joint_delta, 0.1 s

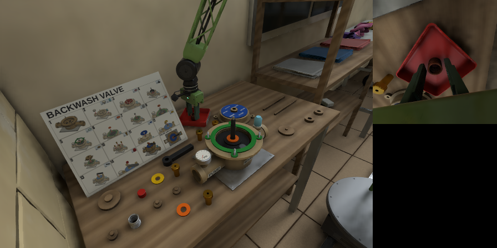R joints 14 69 85 0 27 -52, 939 -217 18, 0 0 -100, 62 -79 0, 42. Torso joints 861. Base. Camera 911 567 529, 7 -82 -57, -99 -1 -11

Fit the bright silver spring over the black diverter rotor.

R500500500500500500500 B500500500
